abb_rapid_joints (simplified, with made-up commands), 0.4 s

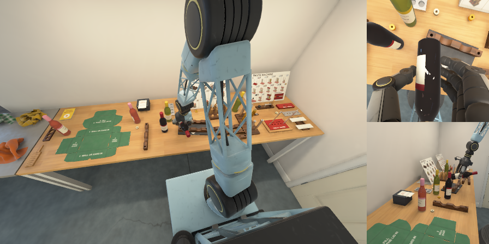R joints -12 24 -5 134 -11 7 106, 588 55 178, 27 -2 -96, 3 -100 3, 50, tips 0 -36 175, 30 37 178, 0 37 178, -30 31 177. Torso joints 576. Base. Camera 14 186 922, 61 -14 -78, -23 -97 0
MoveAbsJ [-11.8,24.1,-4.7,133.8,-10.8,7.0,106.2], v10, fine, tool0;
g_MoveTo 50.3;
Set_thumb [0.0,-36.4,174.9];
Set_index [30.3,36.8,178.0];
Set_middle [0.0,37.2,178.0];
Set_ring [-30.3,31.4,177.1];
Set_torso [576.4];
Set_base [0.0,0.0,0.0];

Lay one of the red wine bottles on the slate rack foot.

MoveAbsJ [-22.5,26.3,-19.1,139.1,-4.0,-9.8,112.7], v150, fine, tool0;
g_MoveTo 35.3;
Set_thumb [0.0,-8.0,165.2];
Set_index [30.3,19.0,173.9];
Set_middle [0.0,18.2,174.0];
Set_ring [-30.3,20.2,174.1];
